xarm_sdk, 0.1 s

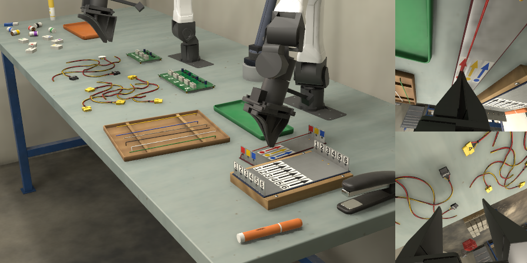R 353 -320 941, 32 19 -93, 19 95 26, 75. L 324 449 840, 38 0 -93, 1 100 1, 1. Camera 1158 1429 1406, -50 -78 -38, -83 55 -3
right.set_servo_cartesian([352.7, -320.5, 941.4, 164.6, 15.4, 164.2])
right.set_gripper_position(850)
left.set_servo_cartesian([323.7, 449.4, 840.1, 179.5, 22.2, 179.4])
left.set_gripper_position(7)

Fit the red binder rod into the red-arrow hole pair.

left.set_servo_cartesian([320.2, 450.2, 840.2, 179.3, 22.3, 179.4])
left.set_gripper_position(0)
